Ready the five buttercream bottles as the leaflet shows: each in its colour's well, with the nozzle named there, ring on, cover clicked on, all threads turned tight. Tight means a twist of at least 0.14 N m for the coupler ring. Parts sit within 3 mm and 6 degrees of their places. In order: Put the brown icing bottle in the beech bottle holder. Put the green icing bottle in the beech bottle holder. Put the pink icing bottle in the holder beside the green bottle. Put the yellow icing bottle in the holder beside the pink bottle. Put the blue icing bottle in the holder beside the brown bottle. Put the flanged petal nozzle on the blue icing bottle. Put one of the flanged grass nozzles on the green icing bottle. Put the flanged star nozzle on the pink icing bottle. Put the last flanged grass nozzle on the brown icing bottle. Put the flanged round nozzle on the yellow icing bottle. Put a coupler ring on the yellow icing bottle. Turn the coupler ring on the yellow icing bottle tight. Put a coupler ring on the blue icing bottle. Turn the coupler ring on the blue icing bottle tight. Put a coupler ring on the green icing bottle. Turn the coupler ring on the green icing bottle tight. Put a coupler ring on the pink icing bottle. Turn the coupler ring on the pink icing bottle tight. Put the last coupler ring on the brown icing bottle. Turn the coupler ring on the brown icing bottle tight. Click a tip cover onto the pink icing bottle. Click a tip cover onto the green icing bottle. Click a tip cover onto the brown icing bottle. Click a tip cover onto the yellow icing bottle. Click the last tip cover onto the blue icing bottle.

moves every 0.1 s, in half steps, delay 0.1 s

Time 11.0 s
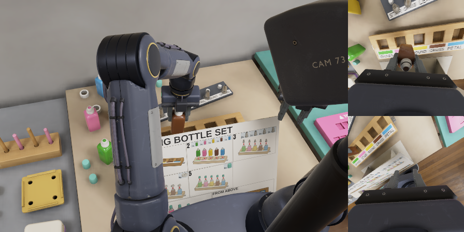C551 R582659381500600500597500476038e629582320 L518701413500600500600500510042e488595359

L596504541501480498500
L588508539501482498500
L579514534502484501500
L567524527500486500500
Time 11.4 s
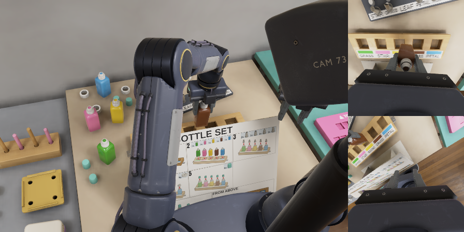C551 R583659381500600500597500476038e629582320 L537703422500600500597501523042e502603365

L554534522501490498500
L531538514501494498500
L513536505
L501520498
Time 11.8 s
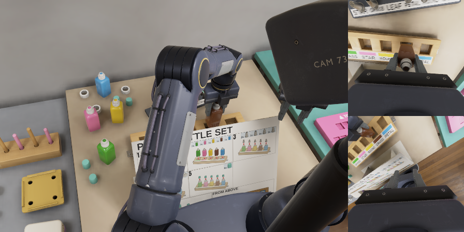C551 R583659381500600500597500476038e629582320 L545710426500600500596500528042e509610370

hold
L499498497
hold
hold
L498516495
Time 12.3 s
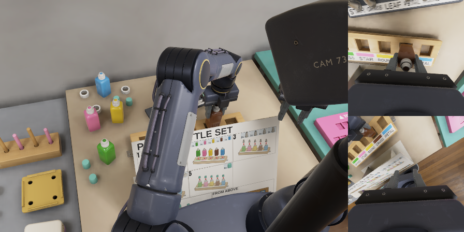C551 R583659381500600500597500476038e629582320 L545712425500600500596500528042e509611370

L498534492
L498546492
L499542497502500501500
L499526497
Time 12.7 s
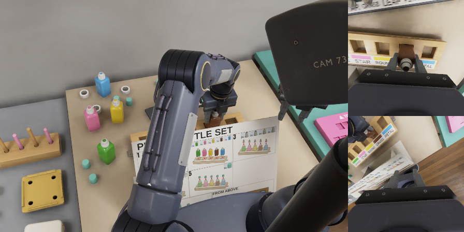C551 R583659381500600500597500476038e629582320 L545720425500600500596500528042e511614372

hold
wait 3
L496498498
hold
hold
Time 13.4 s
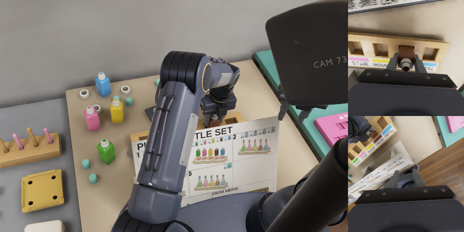C551 R583659381500600500597500476038e629582320 L545721425500600500596500528042e511615372

L497498496500500500513
hold
hold
hold
hold
